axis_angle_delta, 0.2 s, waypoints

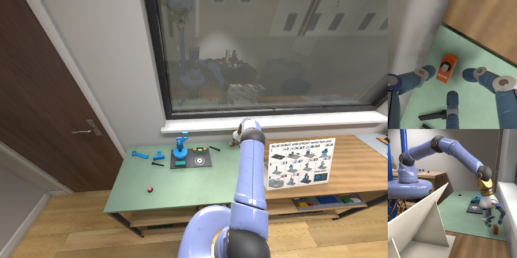R 691 -230 859, 25 4 -97, -97 6 -25, 40, tips 0 -35 147, 22 12 146, -21 12 146. Base. Camera 24 144 1624, 75 -6 -66, -8 -100 0

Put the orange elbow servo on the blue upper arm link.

position: 0.2 0.0 -0.5; rotation: -0.53 -0.82 -0.23 0.1; gripper: 4.0; thumb: 0.0 0.1 0.0; index: 0.0 0.0 0.0; middle: 0.0 0.0 0.0
base: 0.0 0.0 0.0
